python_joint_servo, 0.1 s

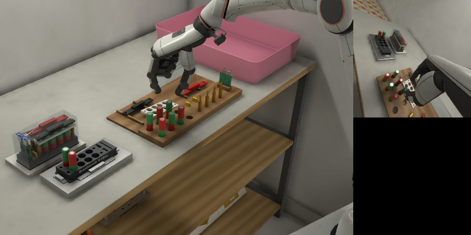R joints 3 27 86 27 60 -96, 714 105 898, 2 5 -100, 58 81 5, 21, tips 21 37 176, 21 96 178, 9 62 105, -15 57 94, -30 55 84. Torso joints 393. Camera -342 787 1604, 70 -47 -54, -54 -84 4
arm.servo_j([0.048, 0.473, 1.509, 0.479, 1.054, -1.684])
arm.gripper.move(0.021)
arm.move_thumb(0.021, 0.037, 0.176)
arm.move_index(0.021, 0.096, 0.178)
arm.move_middle(0.009, 0.062, 0.105)
arm.move_ring(-0.015, 0.057, 0.094)
arm.move_little(-0.030, 0.055, 0.084)
torso.move(0.393)

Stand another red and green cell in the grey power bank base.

arm.servo_j([0.050, 0.478, 1.526, 0.495, 1.020, -1.691])
arm.gripper.move(0.017)
arm.move_thumb(0.021, 0.039, 0.176)
arm.move_index(0.021, 0.094, 0.178)
arm.move_middle(0.008, 0.062, 0.105)
arm.move_ring(-0.014, 0.057, 0.094)
arm.move_little(-0.030, 0.055, 0.085)
